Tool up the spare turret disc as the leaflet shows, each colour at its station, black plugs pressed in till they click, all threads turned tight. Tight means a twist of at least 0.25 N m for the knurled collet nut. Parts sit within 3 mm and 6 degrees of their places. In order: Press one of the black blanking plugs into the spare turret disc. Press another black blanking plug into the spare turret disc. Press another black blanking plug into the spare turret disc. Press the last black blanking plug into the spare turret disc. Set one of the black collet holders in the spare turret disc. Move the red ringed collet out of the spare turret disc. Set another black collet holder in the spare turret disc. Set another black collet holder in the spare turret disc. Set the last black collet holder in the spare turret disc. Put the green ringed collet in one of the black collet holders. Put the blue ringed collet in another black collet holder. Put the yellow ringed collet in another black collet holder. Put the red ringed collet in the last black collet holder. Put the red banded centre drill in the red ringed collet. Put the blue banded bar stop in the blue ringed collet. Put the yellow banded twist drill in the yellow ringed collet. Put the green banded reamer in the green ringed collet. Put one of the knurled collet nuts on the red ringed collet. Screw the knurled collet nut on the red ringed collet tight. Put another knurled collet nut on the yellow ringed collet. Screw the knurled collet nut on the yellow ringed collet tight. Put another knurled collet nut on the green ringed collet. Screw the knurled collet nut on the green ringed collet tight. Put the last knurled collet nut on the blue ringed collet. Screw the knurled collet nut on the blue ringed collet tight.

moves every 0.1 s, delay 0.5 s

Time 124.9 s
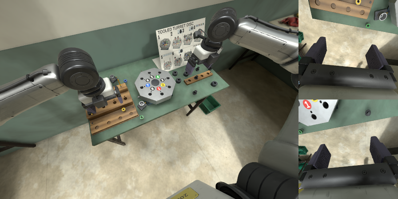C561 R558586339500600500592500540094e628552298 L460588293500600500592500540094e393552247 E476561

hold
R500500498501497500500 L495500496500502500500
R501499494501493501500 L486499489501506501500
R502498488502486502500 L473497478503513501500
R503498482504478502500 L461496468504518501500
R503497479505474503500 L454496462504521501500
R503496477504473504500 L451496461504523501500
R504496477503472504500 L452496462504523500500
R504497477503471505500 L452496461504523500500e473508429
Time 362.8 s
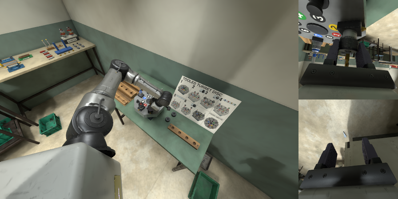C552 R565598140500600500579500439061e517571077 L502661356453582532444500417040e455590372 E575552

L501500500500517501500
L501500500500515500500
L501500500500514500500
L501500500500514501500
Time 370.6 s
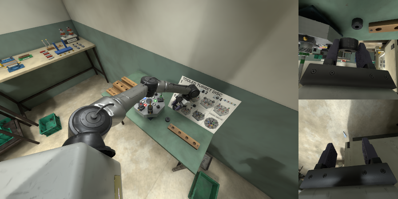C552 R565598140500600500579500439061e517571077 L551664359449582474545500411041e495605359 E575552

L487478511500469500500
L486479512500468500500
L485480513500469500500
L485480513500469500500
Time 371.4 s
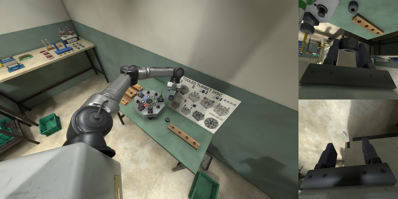C552 R565598140500600500579500439061e517571077 L540644367492582443599500485041e464594371 E575552

L484488516500471500500
L484495515500474500500
L488501512500482500500
L492506507500490500500
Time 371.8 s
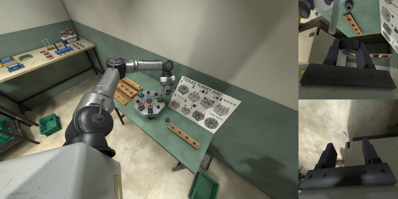C552 R565598140500600500579500439061e517571077 L534635373518582446595500532041e447582372 E575552

L497505503
hold
L500500500500500500500
hold
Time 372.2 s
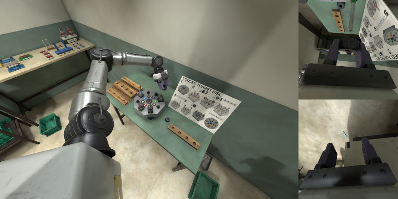C552 R565598140500600500579500439061e517571077 L527631380538582458574500567041e436571371 E575552

L500500500
L500503500
L500506500
L501511499
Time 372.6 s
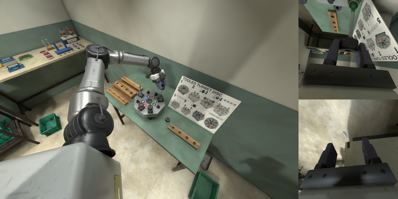C552 R565598140500600500579500439061e517571077 L526633381541582460570500572041e435570370 E575552

L501516500
L500522500
L499527500
L500531500
L500531500
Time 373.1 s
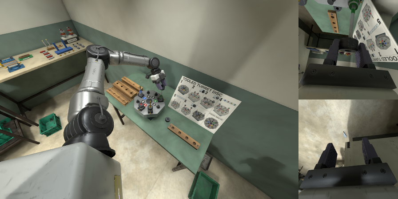C552 R565598140500600500579500439061e517571077 L526635381541582460570500572041e436571371 E575552

L500529500
L500524500
L500518500
L500512501
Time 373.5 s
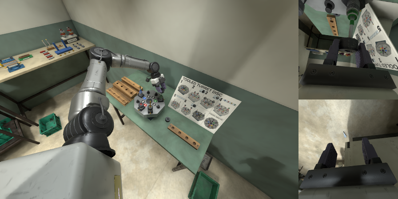C552 R565598140500600500579500439061e517571077 L526645381541582460570500571041e438575371 E575552

L500508500
L500506500
hold
L500501500
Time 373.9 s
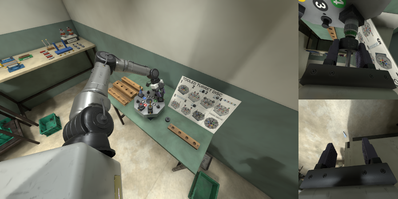C552 R565598140500600500579500439061e517571077 L526657381541582460570500571041e441580372 E575552

hold
hold
hold
L499501500501509500500
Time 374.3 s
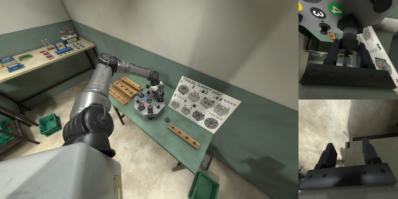C552 R565598140500600500579500439061e517571077 L526660381541582460570500572040e442582372 E575552

L499500499501519500500
L499500499500529500500
L499500499500538500500
L499500499500546500500
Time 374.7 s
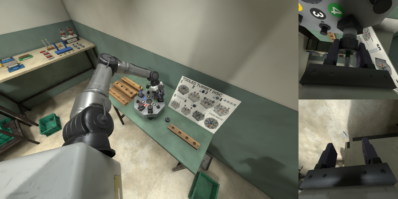C552 R565598140500600500579500439061e517571077 L526660381541582460570500572040e442582372 E575552

L498500499500552499500
L498500499500555499500e541518496
L499500500500556500500
L499500500499556500500
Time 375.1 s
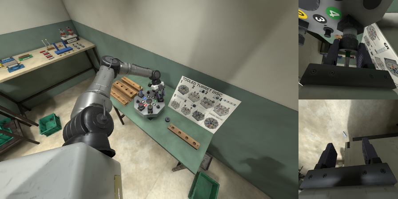C552 R565598140500600500579500439061e517571077 L526660381525582449590500545040e449589371 E575552

L499500501499555500500
L499500501499555500500
L499500501500556500500e509497499
L500500501500556500500
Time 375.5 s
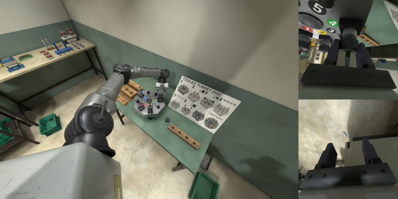C552 R565598140500600500579500439061e517572077 L525660381482582446595500469040e466597370 E575552

L500500502499556500500
L500500502499555500500
L501500502499555500500
L501500501499555500500e480487506
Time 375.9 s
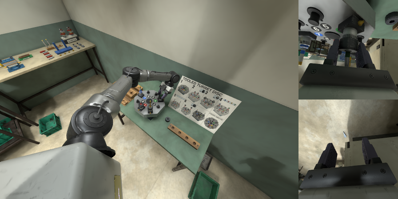C552 R565598140500600500579500439061e517571077 L524660381447582477541500409040e474598368 E575552

L502500501500555500500
L502500501500553500500
L502500500499549501500
L501500500499539501500
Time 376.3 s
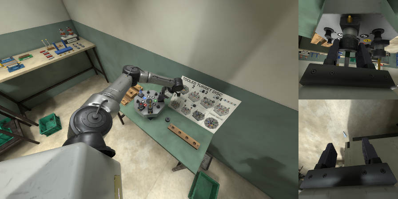C552 R565598140500600500579500439061e517571077 L524660382448582524460500409040e470596369 E575552

L501500499500529500513
L501500499500517500500
hold
L500500499499494501500
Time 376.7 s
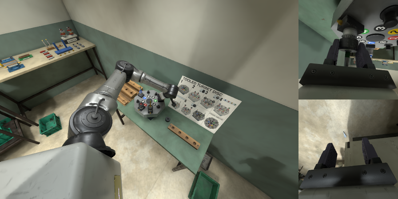C551 R564597142500600500580500439061e516570079 L523659384481582554406500466040e456588373 E575552

L500500499500482500500
L499500501500469500500
L499500500500459500500
L499500499500452500500e532512496
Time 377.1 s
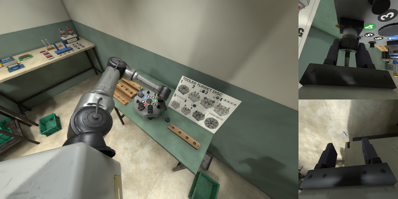C551 R564597142500600500580500439061e516570078 L523659384502582558400500503040e451585373 E575552

L499500499500447500500
L499500499500445500500
L498500498500445500500
L498500498500445500500
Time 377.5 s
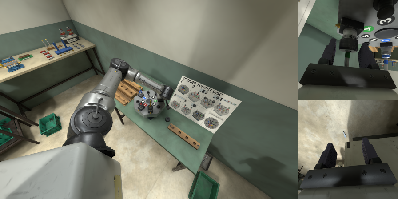C551 R564597142500600500580500439061e516570078 L523659384483582555405500470053e459590373 E575552

L499500499500446500500
L500500498500446500500e505505498
L501500498500445500500
L501500498500445500500
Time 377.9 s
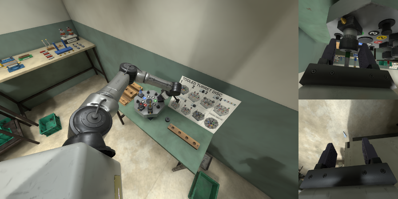C552 R565598140500600500579500439061e517571077 L525661382449582526455500411053e472596369 E575552

L500501499500446500500
L500500499500446500500e475492506
L501500499500445500500
L502500500500445500500
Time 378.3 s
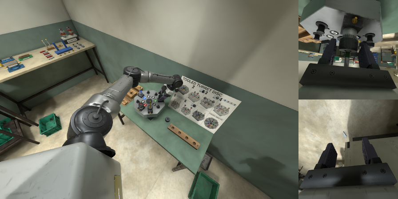C552 R565598140500600500579500439061e517571077 L524660381447582480535500406053e474599368 E575552

L502500500500446500500
L502500500500447500500
L501500500500452500500
L501499500500462499500
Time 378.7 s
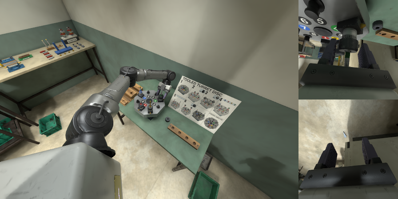C552 R565598140500600500579500439061e517571077 L525661381479582447593500462053e464597370 E575552

L500499500500472499460
L500500500500483500460
L500501500500494500460
L500500499500506500460
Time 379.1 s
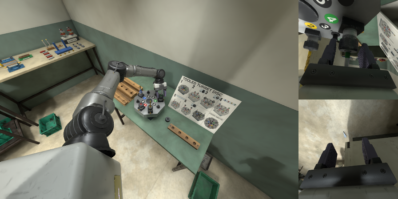C552 R565598140500600500579500439061e517571077 L526661381523582448591501541053e447587372 E575552

L500500499501517500490
L500500499500529500490
L499500499500539500490
L499500499500547499500e534524498
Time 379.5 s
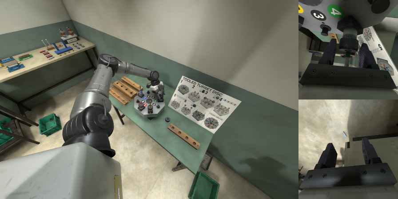C552 R565598140500600500579500439061e517571077 L526660381540582459571500571043e442582372 E575552

L498500499500553499500
L498500499500556499500
L498501500500556499500
L498501500499556500500
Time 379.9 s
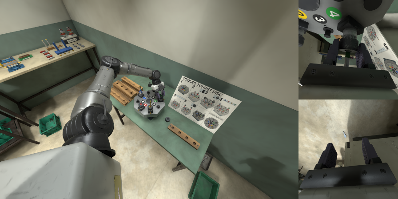C552 R565598140500600500579500439061e517571077 L526660381526582449589501545041e449589371 E575552

L499500500499556500500
L499500501499556499500e518499498
L499500501499556500500
L499500501499556500500
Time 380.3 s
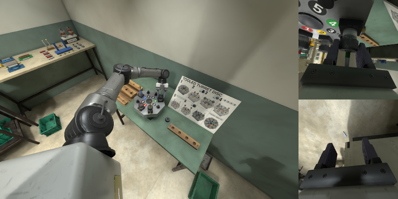C552 R565598140500600500579500439061e517571077 L525661381482582446595500469041e466598369 E575552

L500500501499556500500
L500500502499555500500
L501500502499555500500
L501500501499555500500
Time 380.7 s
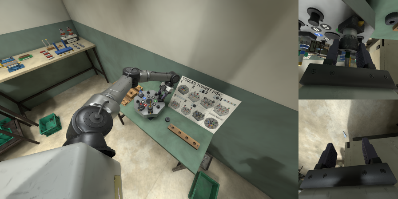C552 R565598140500600500579500439061e517572077 L524661382448582477541501409041e474599368 E575552

L501500501499555500500e476485506
L501500501499553501500
L502500500500550501500
L501500500500540501500
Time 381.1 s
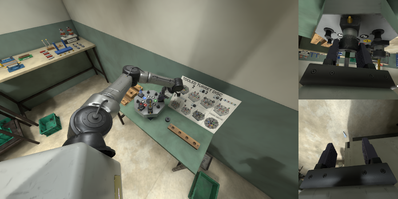C551 R564597142500600500580500439061e516570078 L522659384448582523460501408041e468595371 E575552

L501500500500529501512
L501500499500517501500
L500500499499508501500
hold
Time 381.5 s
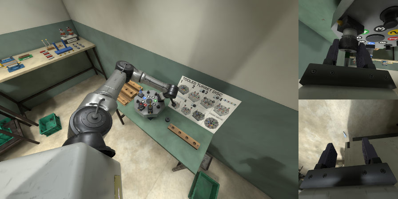C551 R564597142500600500580500439061e516570078 L523659384481582554406501466041e456588373 E575552

L500500501
hold
hold
hold
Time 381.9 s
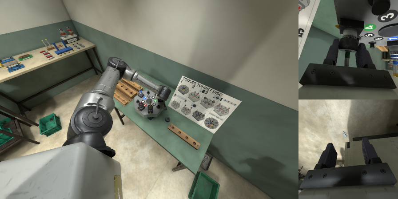C551 R564597142500600500580500439061e516570078 L523659384503582558400500504047e450586373 E575552

hold
L500500500500491500500
L499500500500480500500
L500500500500469500500
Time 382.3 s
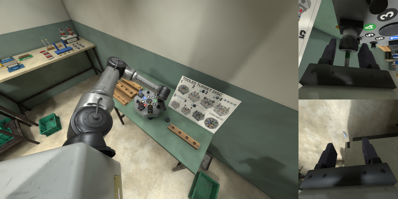C551 R564597142500600500580500439061e516570078 L523659384503582557400500505053e450585373 E575552

L499500499500460500500
L499500499501452500500e530513496
L498500499501447500500
L499499499500446500500
L499500498500445500500
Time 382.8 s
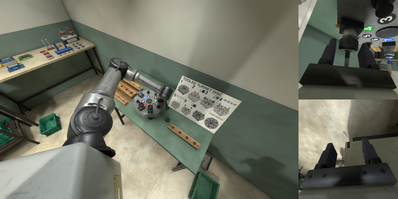C551 R564597142500600500580500439061e516570078 L523660384487582555403500478053e456588373 E575552

L499500498500445500500
L499500498500445500500e511505497
L500500498500445500500
L501500499500446500500
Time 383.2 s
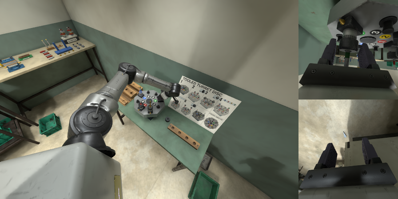C552 R565598140500600500579500439061e517571077 L525661382452582531445500416053e469595370 E575552

L500501498500446500500
L500501498500445500500
L501500499500445500500
L501500500500445500500e467489506
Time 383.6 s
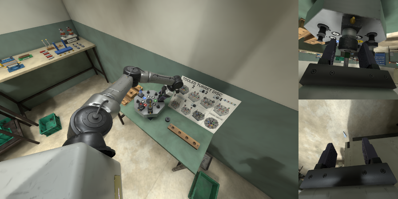C552 R565598140500600500579500439061e517571077 L524660381445582485526500403053e475598368 E575552

L501500500500445500500
L501500500500445500500
L502499500500448500500
L502499500500452500500
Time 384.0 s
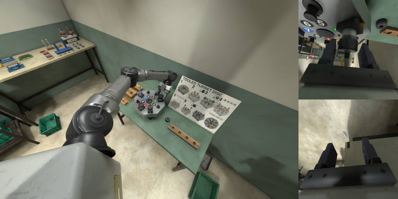C552 R565598140500600500579500439061e517571077 L525661381473582449588500453053e468599369 E575552

L501500500500462499500
L500500500501473499460
L500500500501483500460
L500500500500493500460
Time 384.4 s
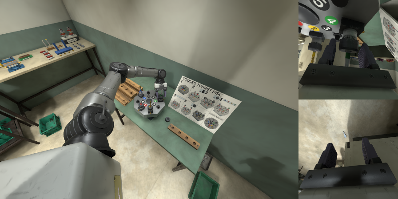C552 R565598140500600500579500439061e517571077 L526661381518582445595500532053e451591371 E575552

L500500499500506500460
L499500499500518500460
L499500499500530500490
L499501499500539500490
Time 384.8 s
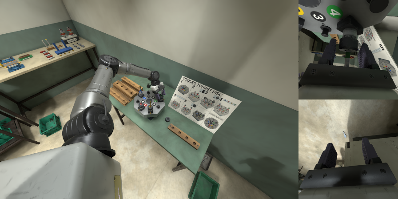C552 R565598140500600500579500439061e517571077 L526661381540582459571500570051e442582372 E575552

L499501499500547500490e533525497
L498501499500553500500
L498501499500555499500
L498501500500555499500
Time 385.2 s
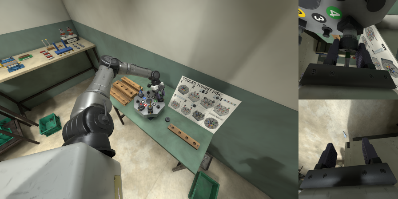C552 R565598140500600500579500439061e517571077 L526661381529582451586500551041e446587372 E575552

L498501500500556500500
L499501501500556500500e526502495
L499501501500556500500
L499501501500556500500
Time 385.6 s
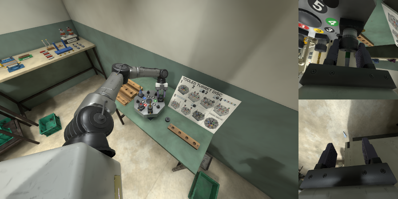C552 R565598140500600500579500439061e517571077 L525661381488582444598500479040e462597370 E575552

L500501502500555500500
L500501502499556500500
L500501502500556500500
L501501501500556500500
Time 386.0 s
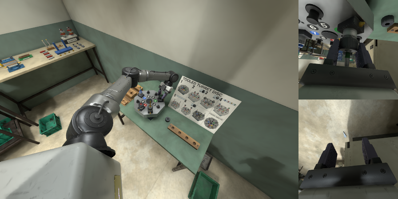C552 R565598140500600500579500439061e517571077 L524661381450582472550500413040e474599368 E575552

L501501501500555500500e480487506
L502501501500555500500
L502501501499554500500
L502501500500550500500
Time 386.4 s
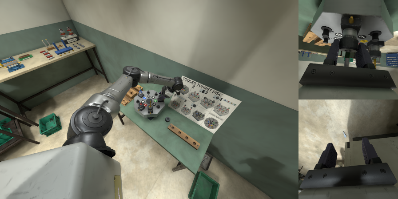C552 R565598140500600500579500439061e517571077 L524661382446582518469500405040e472597369 E575552

L502501499500540500500
L501501499500529500513
L501501499500517500500
hold
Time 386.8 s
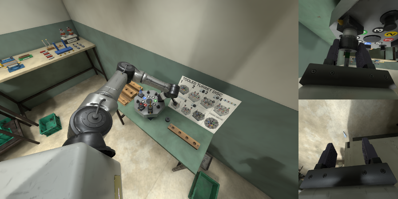C552 R565598140500600500579500439061e517571077 L525661383476582552409500458040e462592371 E575552

L500501499499494500500
L499500500499482500500
L499499501500469500500
L499500500500459500500
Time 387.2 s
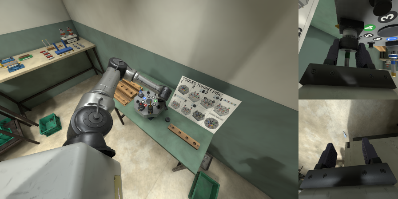C552 R565598140500600500579500439061e517571077 L525661383502582558400500503040e453587372 E575552

L499500499500452500500e532513496
L499500498500447501500
L499499499500445501500
L499500498500445500500
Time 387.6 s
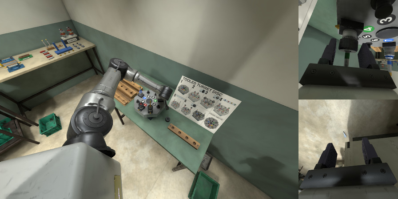C552 R565598140500600500579500439061e517571077 L525661383488582556402500478053e457590372 E575552

L499500498500445500500
L499500498500445500500
L500500498501446500500e504504498
L500501498501446500500
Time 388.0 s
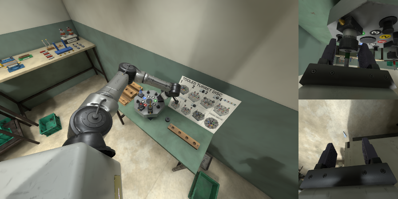C552 R565598140500600500579500439061e517571077 L525661382452582531445500416053e470596369 E575552

L501500499500445500500
L500500499500445500500
L501500499500445500500
L501500500500445500500e469489507
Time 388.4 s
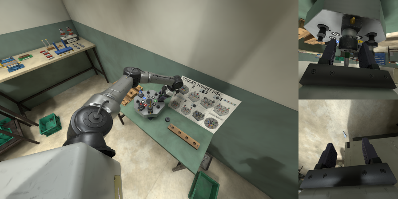C552 R565598140500600500579500439061e517571077 L524661381445582485525500403053e474599368 E575552

L501500500500445500500
L501500500500446500500
L501500500500448500500
L502500500500452499500
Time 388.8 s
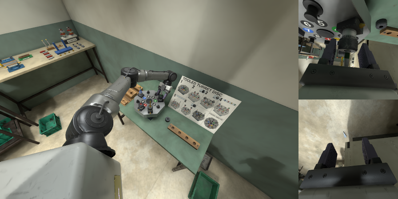C552 R565598140500600500579500439061e517571077 L525661381473582449588500453053e467599369 E575552

L501500500500462499500
L500500500500472500460
L500500499501483500460
L500500499501492500460
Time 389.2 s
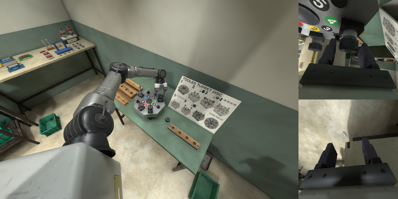C552 R565598140500600500579500439061e517571077 L526661381518582446595501532053e451591371 E575552

L500500500
L500500500500500500460
L500500500500500500460
L500500500500500500490
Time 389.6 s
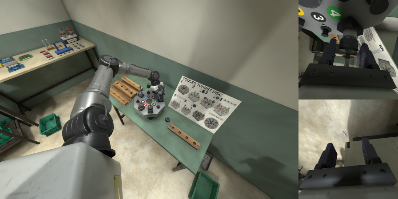C552 R565598140500600500579500439061e517571077 L526661381540582459571500570053e442582372 E575552

L500500500500501500490
L500500500500501500490
hold
hold
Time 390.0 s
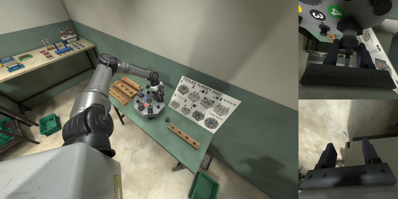C552 R565598140500600500579500439061e517571077 L526661381541582460570500572041e442582372 E575552

L500500499500508500500
L499500499500519500500
L499500499500529500500
L499500499500538499500
L499500499500547499500e534525498
L499501499500553499500
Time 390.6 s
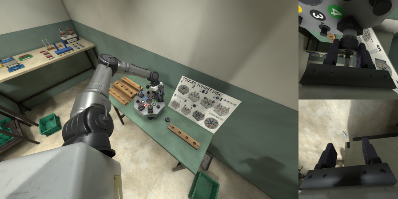C552 R565598140500600500579500439061e517571077 L526661381540582459571500570041e443583372 E575552

L498501500500555499500
L498501500499555499500
L498501501499555499500
L499501501499555499500
